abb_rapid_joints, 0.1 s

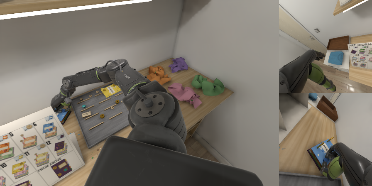R joints 67 54 -87 59 112 -36 -45, 590 -391 27, 4 -2 -100, 84 55 2, 6, tips 18 32 107, 18 60 108, 7 45 63, -10 43 56, -22 42 51. L joints 126 43 -82 87 89 -98 44, 497 222 524, 0 0 -100, -100 0 0, 96, tips 15 12 123, 21 -106 124, 4 -106 125, -13 -107 122, -28 -104 102. Torso joints 448. Base. Head -75 45. Camera 44 -80 620, 18 -69 -70, -97 -26 0
T_ROB_R: MoveAbsJ [66.5,53.9,-87.0,59.2,112.0,-36.3,-44.7], vmax, fine, tool0;
T_ROB_R: g_MoveTo 5.6;
T_ROB_R: Set_thumb [18.2,32.1,106.7];
T_ROB_R: Set_index [18.1,60.3,108.3];
T_ROB_R: Set_middle [6.7,45.1,62.6];
T_ROB_R: Set_ring [-10.5,43.1,56.2];
T_ROB_R: Set_little [-22.1,42.1,51.2];
T_ROB_L: MoveAbsJ [126.5,43.4,-81.7,87.0,89.2,-97.9,43.6], vmax, fine, tool0;
T_ROB_L: g_MoveTo 96.0;
T_ROB_L: Set_thumb [15.0,12.0,123.1];
T_ROB_L: Set_index [21.1,-105.6,124.2];
T_ROB_L: Set_middle [4.0,-106.2,125.3];
T_ROB_L: Set_ring [-12.5,-106.9,121.5];
T_ROB_L: Set_little [-28.1,-104.4,102.2];
Set_torso [448.1];
Set_base [0.0,0.0,0.0];
Set_head [-75.0,44.7];

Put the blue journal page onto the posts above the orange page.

T_ROB_R: MoveAbsJ [66.5,53.8,-87.0,59.1,112.0,-36.2,-44.8], vmax, fine, tool0;
T_ROB_R: g_MoveTo 10.1;
T_ROB_R: Set_thumb [18.2,28.0,107.2];
T_ROB_R: Set_index [18.2,64.4,107.8];
T_ROB_R: Set_middle [6.7,45.1,62.5];
T_ROB_R: Set_ring [-10.7,43.3,55.9];
T_ROB_R: Set_little [-21.6,41.9,51.4];
T_ROB_L: MoveAbsJ [126.5,43.3,-81.7,86.9,89.2,-97.9,43.6], vmax, fine, tool0;
Set_base [0.0,-0.1,0.0];
